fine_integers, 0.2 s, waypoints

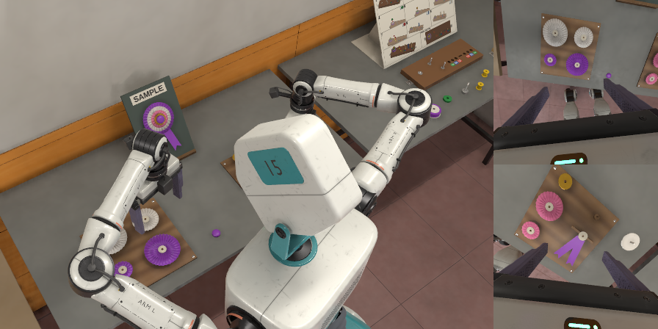R 357 -477 905, 1 1 -100, 22 -98 -1, 128. L 439 31 1039, 0 0 -100, 0 -100 0, 128. Base. Camera -184 558 2251, 35 -51 -79, -79 -61 4
35703,-47697,90508,-31136,-3416,-142,12800,43918,3116,103882,31409,-3,6,12800,0,0,0

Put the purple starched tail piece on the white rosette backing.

35441,-48020,88908,-31418,-281,-159,12800,43929,3122,103850,31414,0,1,12800,-4,1,0
